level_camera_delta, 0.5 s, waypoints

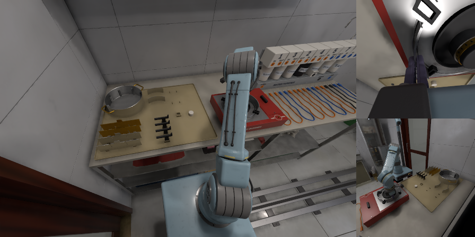R 355 542 670, 0 100 0, 20 0 -98, 3. Base. Head -12 51. Camera 648, 0 77 64, 100 0 0

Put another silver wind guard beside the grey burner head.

R500501500500500500511 B500500500
